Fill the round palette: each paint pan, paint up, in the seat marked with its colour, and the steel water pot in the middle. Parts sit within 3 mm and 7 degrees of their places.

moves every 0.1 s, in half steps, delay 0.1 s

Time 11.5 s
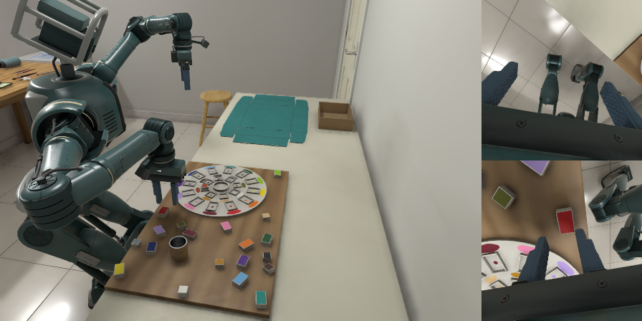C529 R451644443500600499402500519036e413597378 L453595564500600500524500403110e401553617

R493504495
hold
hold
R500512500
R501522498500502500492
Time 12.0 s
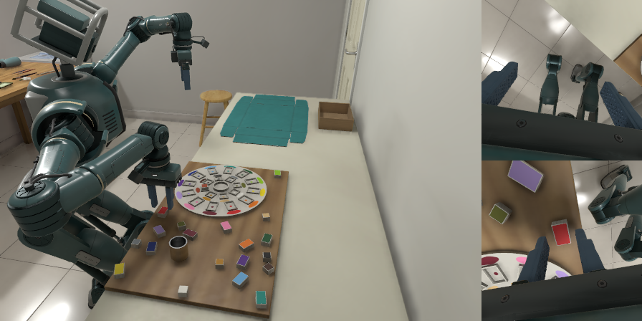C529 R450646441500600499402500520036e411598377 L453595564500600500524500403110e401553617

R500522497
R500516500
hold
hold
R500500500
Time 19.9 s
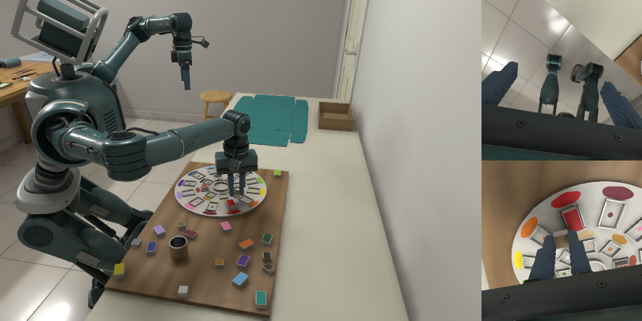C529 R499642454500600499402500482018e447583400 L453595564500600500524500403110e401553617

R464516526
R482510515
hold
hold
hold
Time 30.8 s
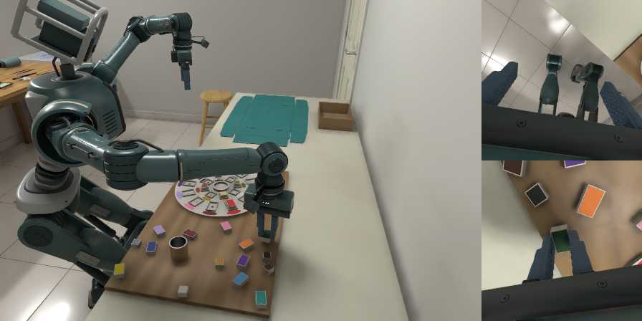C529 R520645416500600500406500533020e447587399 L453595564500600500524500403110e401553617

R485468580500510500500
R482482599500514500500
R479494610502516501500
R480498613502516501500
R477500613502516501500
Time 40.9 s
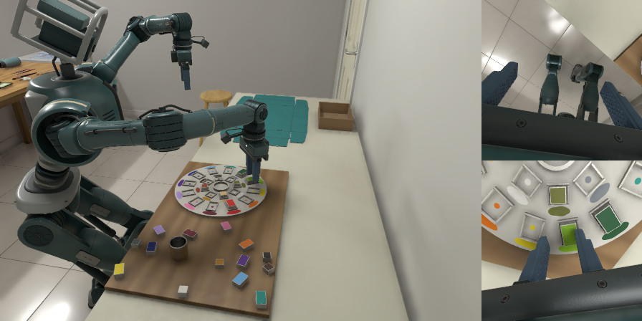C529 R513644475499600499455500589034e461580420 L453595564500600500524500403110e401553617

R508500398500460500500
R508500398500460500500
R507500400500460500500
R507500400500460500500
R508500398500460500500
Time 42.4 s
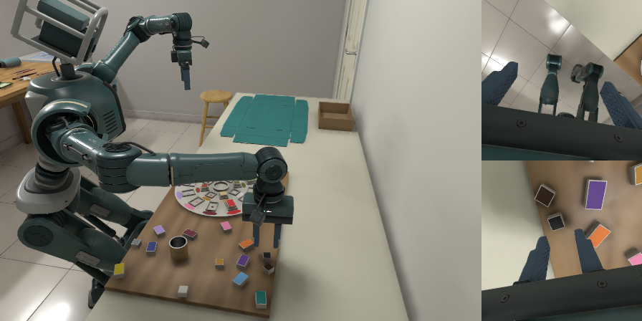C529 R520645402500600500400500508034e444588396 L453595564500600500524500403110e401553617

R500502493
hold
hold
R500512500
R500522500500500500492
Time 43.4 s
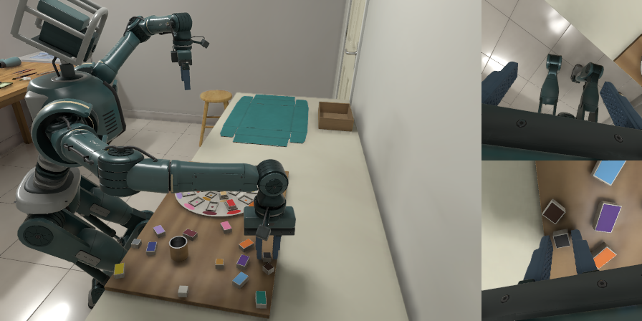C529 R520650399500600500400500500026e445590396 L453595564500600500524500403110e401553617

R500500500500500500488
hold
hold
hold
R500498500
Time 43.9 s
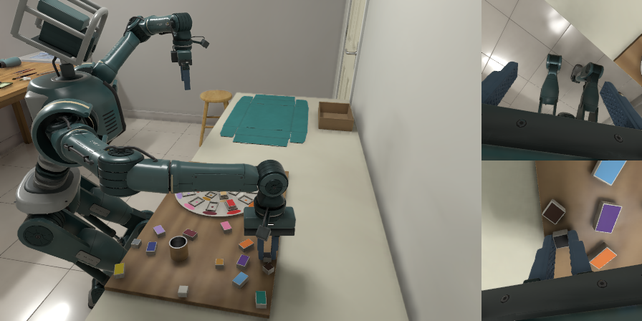C529 R520650399500600500400500500018e445590396 L453595564500600500524500403110e401553617

R500484500
R499468504
R491458523
R481458548499498502500e486478492
R470468577499494502500
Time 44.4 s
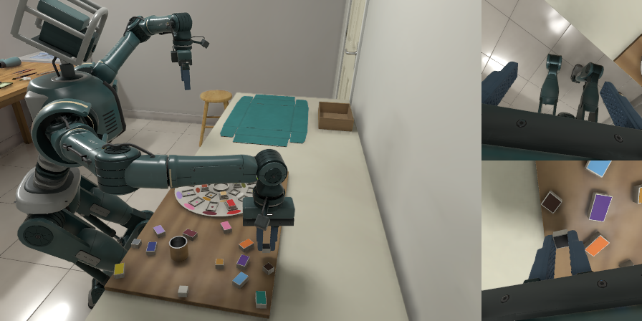C529 R518642404500600499400500499018e443587395 L453595564500600500524500403110e401553617

R464482597500492500500
R460494606502492501500
R460498606502494501500
R459500608502494501500
R459502608502492501500e511486512
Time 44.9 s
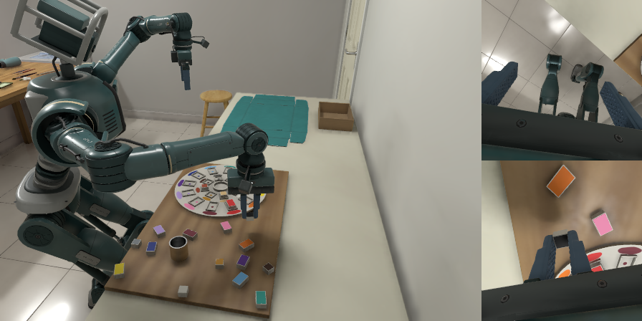C529 R509640428500600499400500493018e441585394 L453595564500600500524500403110e401553617

R459502608502492501500
R460498606500492500500
R460500606500494500500
R460500606502494501500
R459502608502492501500
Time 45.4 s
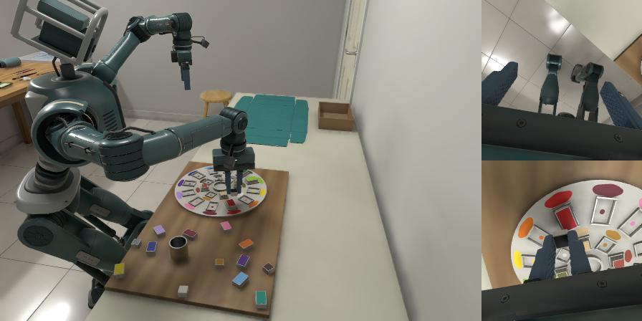C529 R497640458500600499401500486018e448582401 L453595564500600500524500403110e401553617

R458506605500492500500e536482547
R462512600500492500500
R466516591500494500500
R472520571502496501500
R481520548
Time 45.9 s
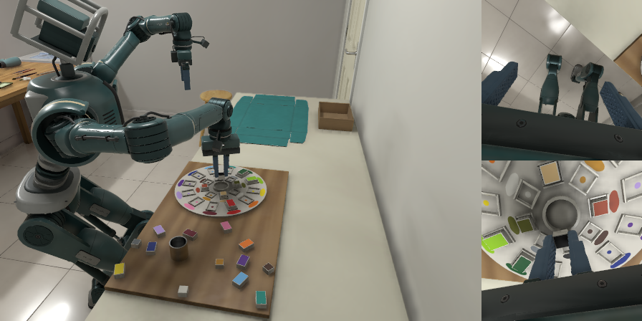C529 R487643482500600499402499480018e457579414 L453595564500600500524500403110e401552617

R490514525502498501500
R497506508
hold
hold
hold
R502506501
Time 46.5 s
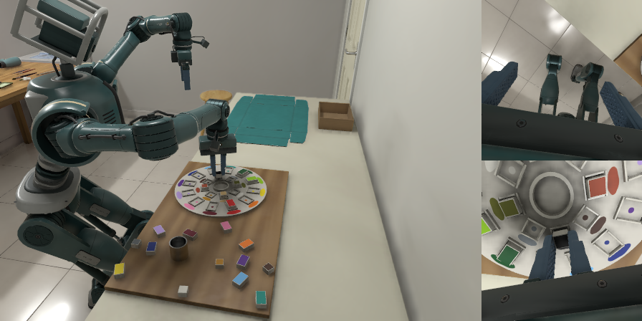C529 R486645485499600500402499480018e458580416 L453595564500600500524500403110e401553617

R502512501
R500514500
R500514500500500500510
R500508500498500499508
hold
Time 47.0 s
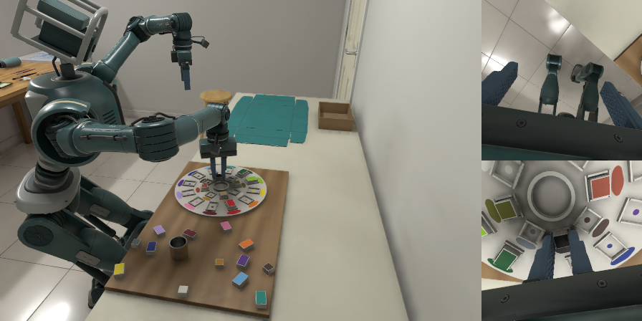C529 R486648485499600499402499480026e459581416 L453595564500600500524500403110e401553617

R500500500
R500498500
R500486500
R498472496503500500510
R491474479
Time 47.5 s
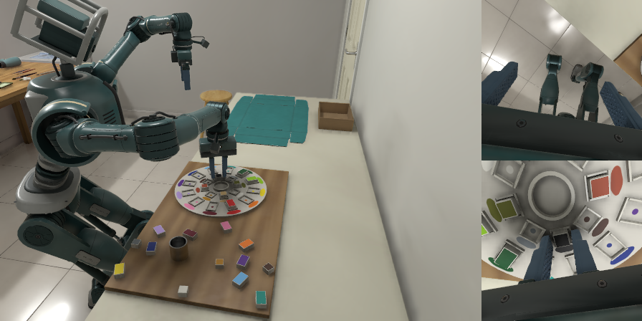C529 R486646485500600499402499480027e459581416 L453595564500600500524500403110e401553617

R479486456500502500500e473492459
R468494431499504502500
R459496412499506502500
R454500402500506500500
R454500402500506500500
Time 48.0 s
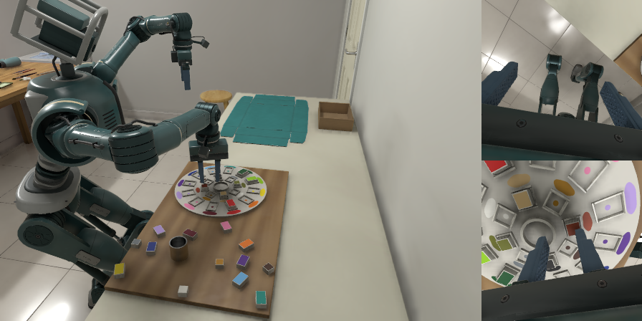C529 R478643467500600500401500483036e446582399 L453595564500600500524500403110e401552617

R454500402499506502500
R456500403499504502500
R454502402500504500500
R454500402500506500500
R454500402499506502500
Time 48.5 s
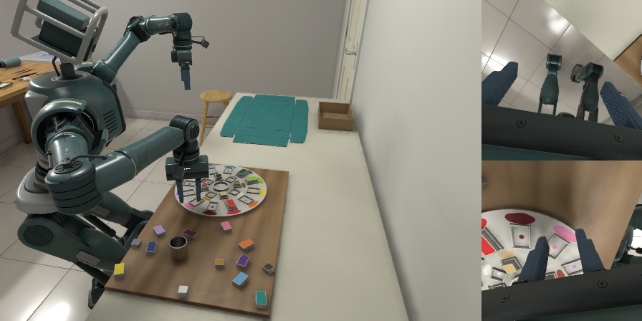C529 R467643444500600500401500487036e427590383 L453595564500600500524500403110e401552617

R456500403499506502500
R456502403499506502500e399558480
R456502403500506500500e401562492
R458506407500504500500e403550498
R462508415500504500500e414520504
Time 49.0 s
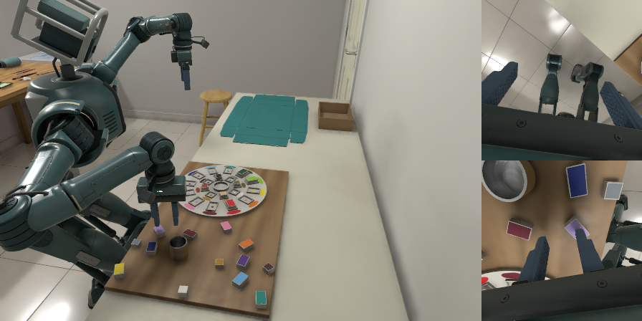C529 R456643418500600500400500493036e399605376 L453595564500600500524500403110e401553617

R469510432499504502500e430498502
R479510453497504500500e450488502
R490506476
hold
hold
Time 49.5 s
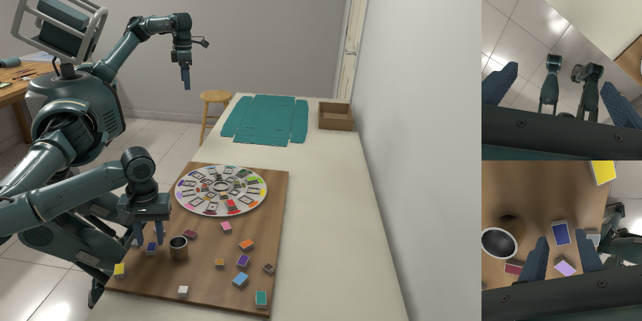C529 R450645406500600500400500495036e383607376 L453595564500600500524500403110e401552617

hold
R500510500
R501522498500500500492
R501522498
R500516500
hold
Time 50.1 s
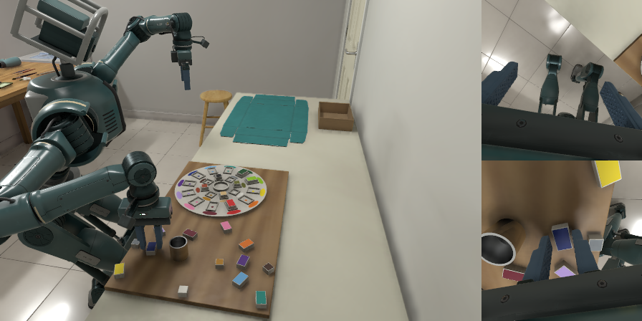C529 R450649405500600499400500495028e382606376 L453595564500600500524500403110e401553617

R500504500
hold
R500500500500500500488
hold
hold
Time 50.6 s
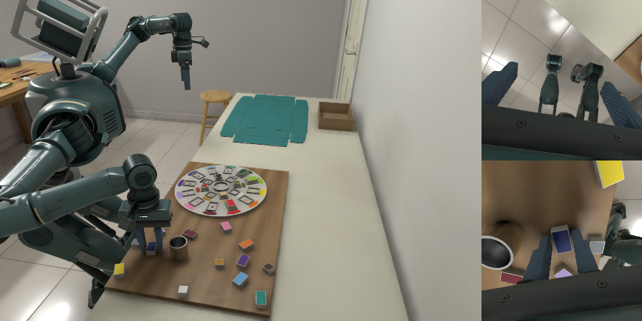C529 R450649405500600499400500495026e382606376 L453595564500600500524500403110e401553617

hold
R500492500
R500478500
R504468512500496500500e517484497
R509464533500490500500e531478495
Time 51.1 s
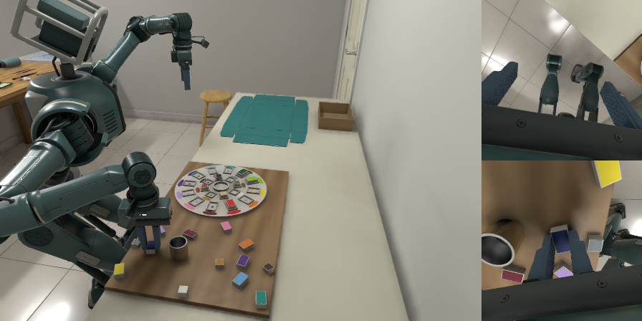C529 R450647405500600499400500495020e382606376 L453595564500600500524500403110e401552617

R515470562500484500500e555480495
R521480585500478500500
R523490599500472500500
R524496605502470501500
R524500605502470501500
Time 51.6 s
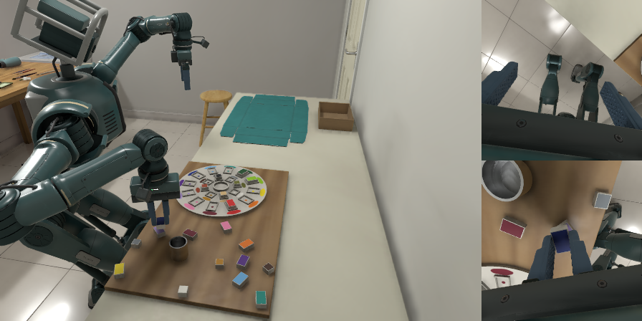C529 R454641422500600499402500479020e397600375 L453595564500600500524500403110e401553617

R525500603500472500500
R525500603500472500500
R525500603501472498500e607466546
R524500602503472500500e603466555
R524498602501472498500e600472563
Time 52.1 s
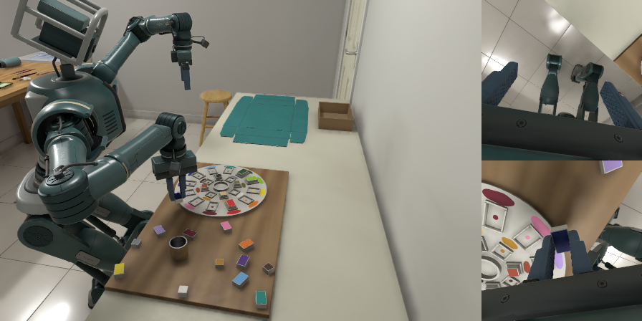C529 R461641452500600499412499453020e432591386 L453595564500600500523500403110e401552617

R524502605500470500500e601482576
R525502603500470500500e592484582
R525506600500472500500e581488583
R522510594501474498500e566488580
R518514579503478500500
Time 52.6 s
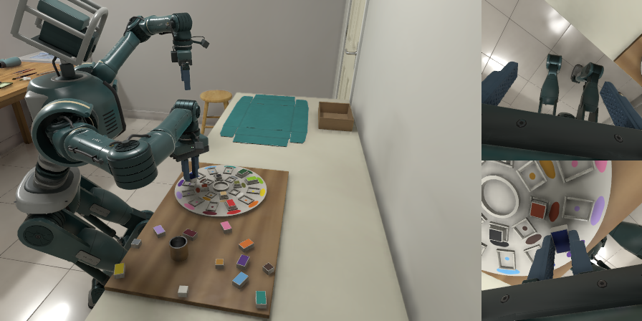C529 R467642478499600499427499432020e454587407 L453595564500600500524500403110e401553617

R514514556503484500500
R510512534500490500500
R504506515
hold
hold
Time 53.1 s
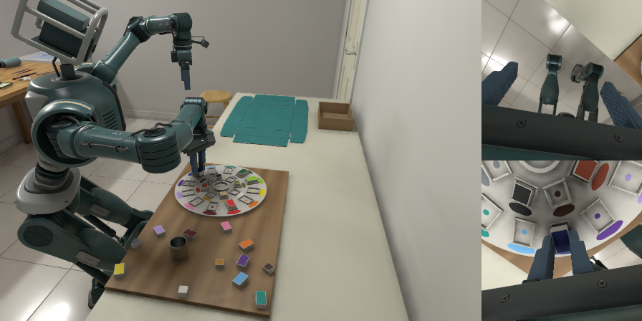C529 R469645489499600499435499424020e459587415 L453595564500600500524500403110e401553617

hold
R500500500
R500502500
R500506500
R500512500
R500514500
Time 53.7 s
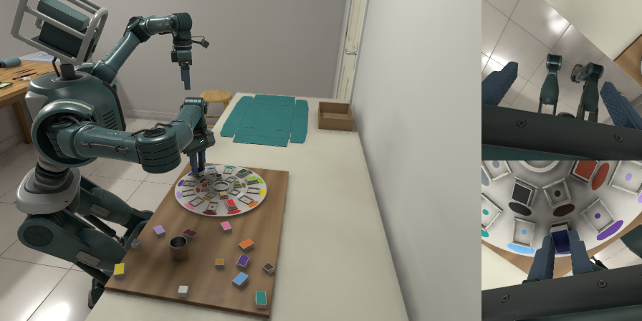C529 R469646489499600499435499424020e460588415 L453595564500600500524500403110e401553617

R500514500500498500510
R500508500500500500508
R500504500
hold
R500498500
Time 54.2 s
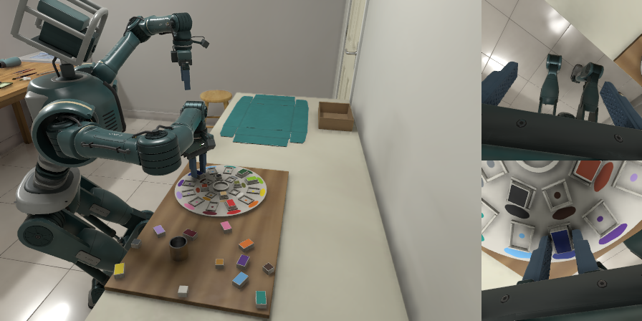C529 R469648489499600499435499424028e460589415 L453595564500600500524500403110e401553617

R500484500
R501472496501500498508
R509474477501504498500
R519486452500510500500
R530494423499516502500
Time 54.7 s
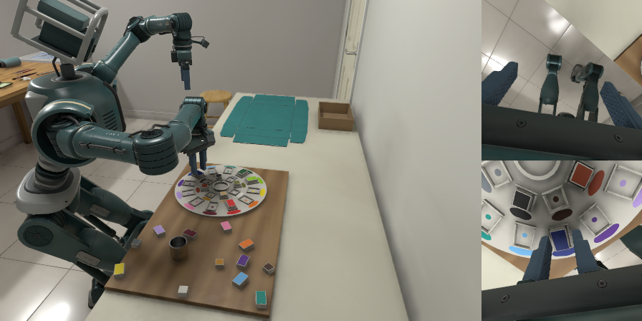C529 R471643485500600499432500426031e457587411 L453595564500600500524500403110e401553617

R536496403500520500500
R540498394500522500500
R542500395500522500500e442506437
R543502393500522500500
R541500392500522500500
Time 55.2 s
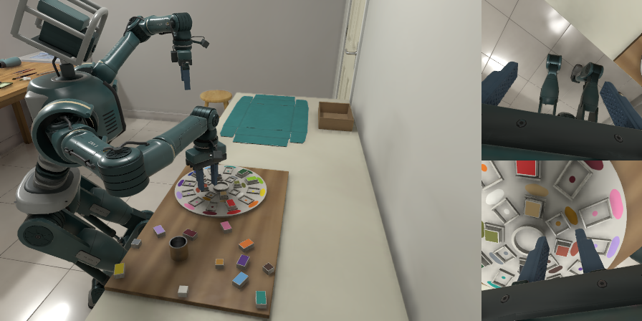C529 R480643461500600500421500439036e446590397 L453595564500600500523500403110e401553617

R541502392500524500500
R540502394498522499500
R538506400498520499500
R534508409498520499500
R527510431500516500500
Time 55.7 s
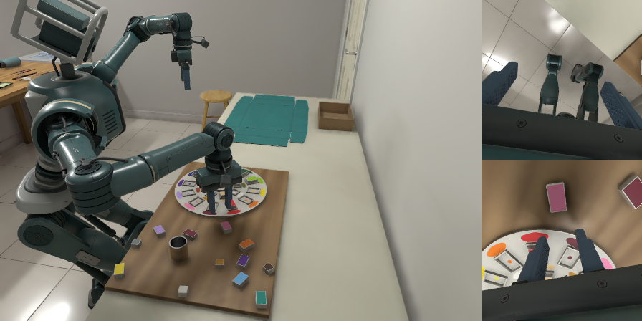C529 R491644434500600500410500456036e434593387 L453595564500600500524500403110e401553617

R520510451500510500500
R511506474
R504502491498502499500
hold
R500500503
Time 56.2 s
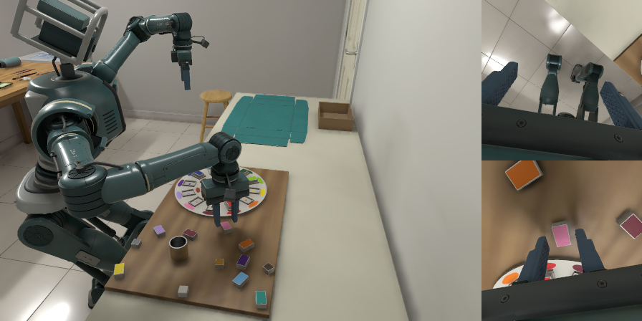C529 R494645425500600500408500462036e431594385 L453595564500600500524500403110e401552617

R500502503
R500512503
R499520502500500500492
R499522502
R500516500
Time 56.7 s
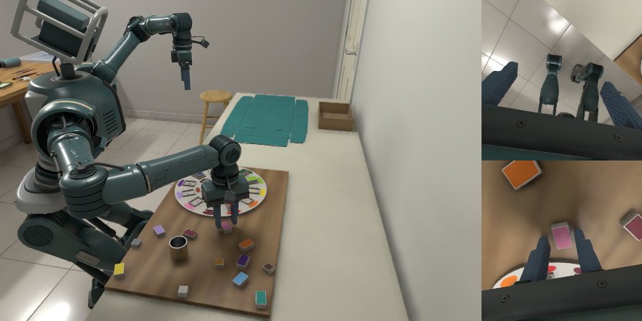C529 R494648426500600500408500462029e431594385 L453595564500600500524500403110e401552617

R500508500
R500502500
hold
R500500500500500500488
hold
hold
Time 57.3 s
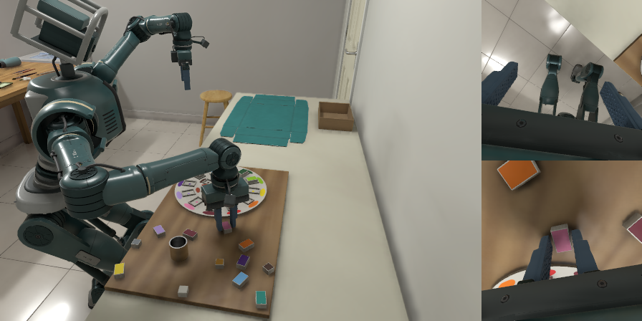C529 R494650426500600500408500462021e431594385 L453595564500600500524500403110e401552617

hold
R500498500
R500486500
R499472502500502500500
R494464508500514500500
R486466517500528500500
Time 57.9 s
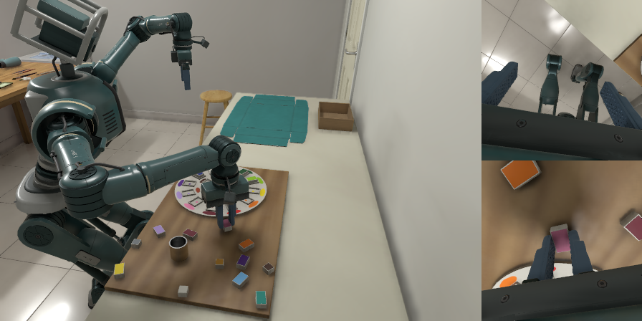C529 R494646426500600500407500463020e431594385 L453595564500600500524500403110e401552617

R478474528500536500500
R470484535500538500500
R468494539500540500500e499490502
R468498539502540501500
R469500541502540501500
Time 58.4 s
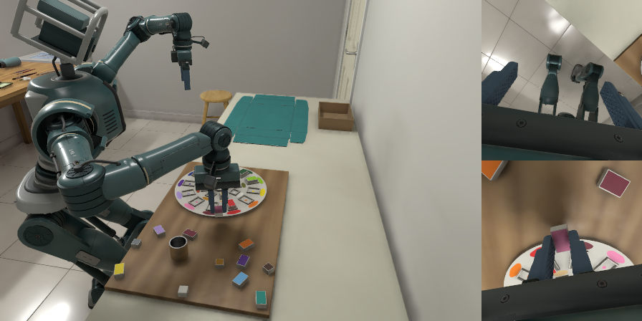C529 R487641434500600499400500495020e431592385 L453595564500600500524500403110e401553617

R469502541500540503500
R468500539500540500500
R468500539500540500500
R468502539500540500500
R468504539500540500500
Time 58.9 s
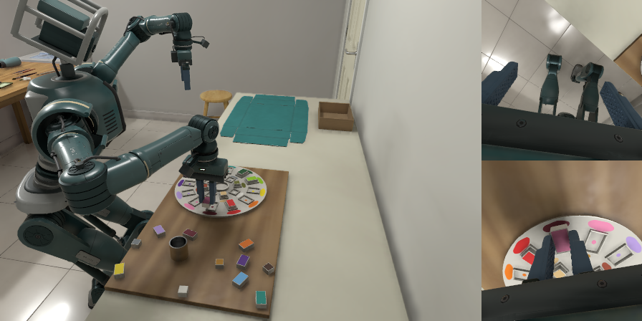C529 R480641443500600499404500527020e432592386 L453595564500600500524500403110e401553617

R469508537500540500500
R471512534502538501500
R480514525502536501500
R486514517500532500500
R493510510500520500500
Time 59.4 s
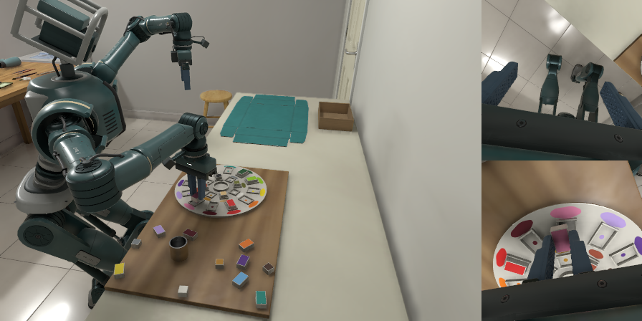C529 R472644452500600500421500561020e434592388 L453595564500600500524500403110e401553617

hold
hold
hold
R500506500
R501512498
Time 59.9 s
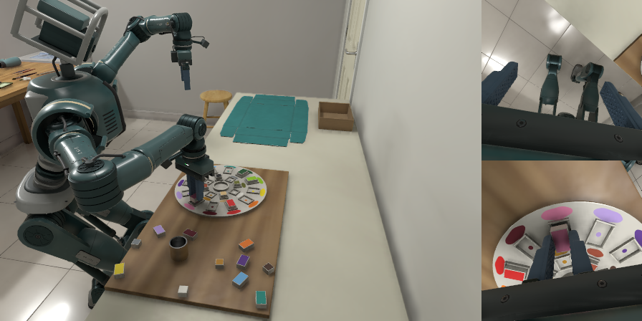C529 R472645453500600500424500565020e435592388 L453595564500600500524500403110e401553617

R501514498
R500514500500500500510
R500508500500500500508
R500504500
hold
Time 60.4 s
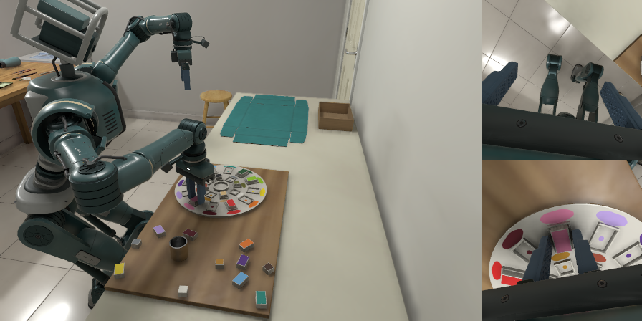C529 R472648453499600500424500565028e435593388 L453595564500600500524500403110e401553617

R500498500
R500486500
R497472498500500500506
R485474482500494500500
R470486462500486500500
R453494438500478500500
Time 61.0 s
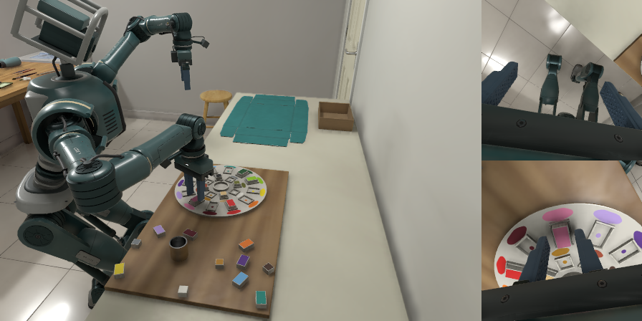C529 R471644452500600499423500564034e433592387 L453595564500600500524500403110e401553617

R440496421500472500500
R434498412500470500500
R433500411500470500500
R433502414500470500500e372536481
R435504415499468502500e376538492
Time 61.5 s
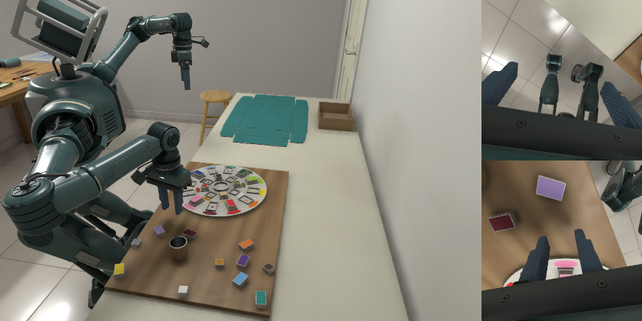C529 R454643430500600500409501542034e399600375 L453595564500600500524500403110e401553617

R439506420499470502500
R445508425499474502500e393514510
R455510442500480500500e412502514
R470510459500486500500e436490511
R485506480500492500500
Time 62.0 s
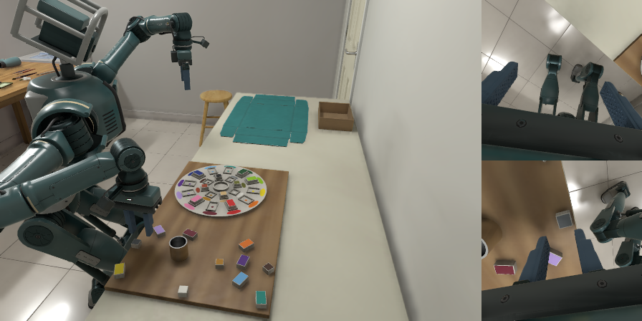C529 R441644411500600500402500521034e374603377 L453595564500600500524500403110e401553617

hold
hold
hold
R500512500
R500524500499500502492
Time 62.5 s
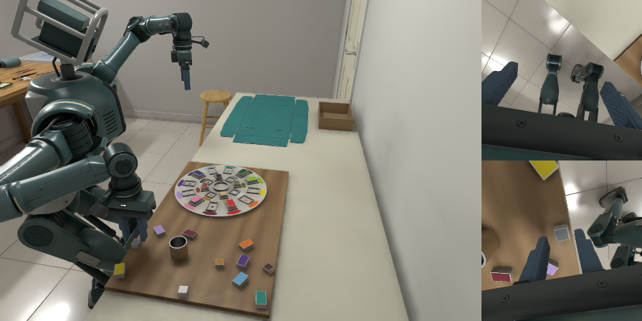C529 R440645410500600500402500518034e373603378 L453595564500600500524500403110e401553617

R500524500
R500516500500500500500
hold
hold
hold
